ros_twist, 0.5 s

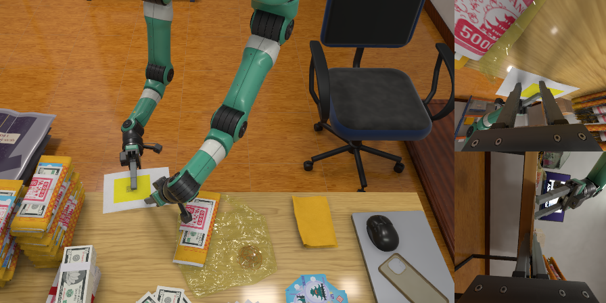R 451 -1 0, 77 64 0, -1 0 100, 2. L 453 79 16, -15 -59 -80, 97 -25 0, 37. Base. Camera 928 571 998, -57 -31 -76, -50 87 2

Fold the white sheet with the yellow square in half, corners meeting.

right_twist: {linear: {x: 0.001, y: 0.000, z: 0.022}, angular: {x: 0.00, y: 0.00, z: 0.00}}
right_gripper: {position: 0.000}
left_twist: {linear: {x: 0.012, y: 0.016, z: 0.039}, angular: {x: 0.01, y: -0.02, z: 0.17}}
left_gripper: {position: 0.038}
cmd_vel: {linear: {x: 0.000, y: 0.000}, angular: {z: 0.000}}
